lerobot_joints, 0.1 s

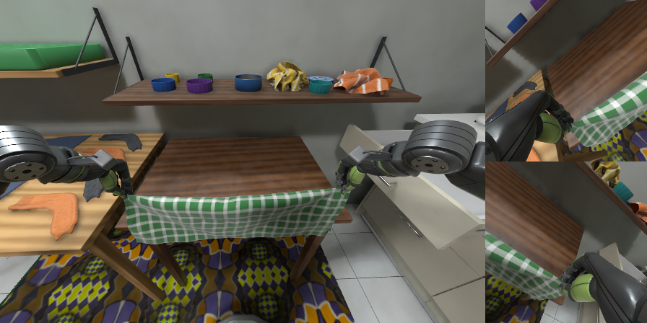R joints 86 74 -65 129 74 -86 52, 412 -279 911, -4 0 -100, 100 2 -4, 0, tips 16 43 125, 22 56 125, 5 58 125, -13 52 122, -27 54 109. L joints 73 81 -52 130 75 -85 49, 397 316 910, -3 -1 -100, -100 -3 3, 0, tips 12 -44 122, 21 -51 126, 4 -52 125, -12 -47 122, -27 -49 109. Torso joints 264. Base. Head 0 38. Camera 106 0 1246, 79 0 -62, 0 -100 0
{"right_j1.pos": 85.7, "right_j2.pos": 73.9, "right_j3.pos": -65.3, "right_j4.pos": 129.1, "right_j5.pos": 74.2, "right_j6.pos": -85.6, "right_j7.pos": 52.2, "right_grip.pos": 0, "right_thumb_x.pos": 15.6, "right_thumb_y.pos": 42.6, "right_thumb_z.pos": 124.6, "right_index_x.pos": 21.5, "right_index_y.pos": 56.0, "right_index_z.pos": 124.8, "right_middle_x.pos": 4.8, "right_middle_y.pos": 57.7, "right_middle_z.pos": 124.9, "right_ring_x.pos": -12.8, "right_ring_y.pos": 52.1, "right_ring_z.pos": 122.0, "right_little_x.pos": -27.1, "right_little_y.pos": 54.0, "right_little_z.pos": 109.5, "left_j1.pos": 72.7, "left_j2.pos": 81.0, "left_j3.pos": -51.6, "left_j4.pos": 130.2, "left_j5.pos": 75.3, "left_j6.pos": -84.8, "left_j7.pos": 48.8, "left_grip.pos": 0, "left_thumb_x.pos": 12.4, "left_thumb_y.pos": -43.6, "left_thumb_z.pos": 122.4, "left_index_x.pos": 21.0, "left_index_y.pos": -51.3, "left_index_z.pos": 125.9, "left_middle_x.pos": 4.1, "left_middle_y.pos": -52.4, "left_middle_z.pos": 125.0, "left_ring_x.pos": -12.5, "left_ring_y.pos": -47.5, "left_ring_z.pos": 122.1, "left_little_x.pos": -27.2, "left_little_y.pos": -49.1, "left_little_z.pos": 109.4, "t1.pos": 264.0, "forward.pos": 0.0, "left.pos": 0.0, "turn_left.pos": 0.0, "pan.pos": 0.1, "tilt.pos": 38.1}

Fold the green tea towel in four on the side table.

{"right_j1.pos": 85.9, "right_j2.pos": 71.2, "right_j3.pos": -66.6, "right_j4.pos": 125.1, "right_j5.pos": 73.0, "right_j6.pos": -85.1, "right_j7.pos": 50.7, "right_grip.pos": 0, "right_thumb_x.pos": 19.4, "right_thumb_y.pos": 74.7, "right_thumb_z.pos": 107.3, "right_index_x.pos": 20.2, "right_index_y.pos": 40.8, "right_index_z.pos": 118.1, "right_middle_x.pos": 4.9, "right_middle_y.pos": 48.4, "right_middle_z.pos": 121.2, "right_ring_x.pos": -12.8, "right_ring_y.pos": 52.1, "right_ring_z.pos": 122.0, "right_little_x.pos": -27.1, "right_little_y.pos": 54.1, "right_little_z.pos": 109.5, "left_j1.pos": 73.0, "left_j2.pos": 77.4, "left_j3.pos": -52.2, "left_j4.pos": 126.0, "left_j5.pos": 73.7, "left_j6.pos": -85.7, "left_j7.pos": 47.2, "left_grip.pos": 0, "left_thumb_x.pos": 18.5, "left_thumb_y.pos": -70.4, "left_thumb_z.pos": 108.4, "left_index_x.pos": 19.3, "left_index_y.pos": -32.8, "left_index_z.pos": 117.6, "left_middle_x.pos": 4.9, "left_middle_y.pos": -43.7, "left_middle_z.pos": 120.5, "left_ring_x.pos": -12.5, "left_ring_y.pos": -48.1, "left_ring_z.pos": 122.0, "left_little_x.pos": -27.3, "left_little_y.pos": -49.6, "left_little_z.pos": 109.4, "t1.pos": 262.6, "forward.pos": 0.0, "left.pos": 0.0, "turn_left.pos": 0.0, "pan.pos": 0.1, "tilt.pos": 37.9}
